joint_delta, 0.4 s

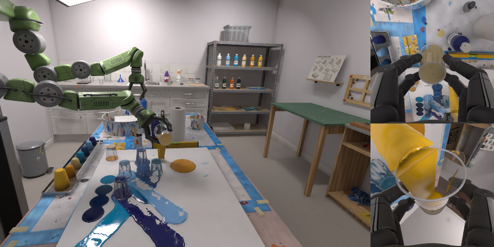R joints -23 15 50 23 109 71 -155, 733 -109 220, 70 -45 -56, 66 10 75, 58, tips 19 -38 146, 18 36 146, -18 36 146, -18 -38 146. L joints 12 17 73 24 119 149 -73, 584 301 315, 0 0 -100, 100 0 0, 35, tips 18 25 146, 18 -25 146, -18 -23 146, -18 23 147. Torso joints 785. Base. Camera 695 -978 559, 15 94 -31, 99 -14 3

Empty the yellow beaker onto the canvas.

R472474466521352433531485t500510498i500485497m500484497r500516497 L500500500500500500500485t500493498i500509498m501509497r501493499 B500500500
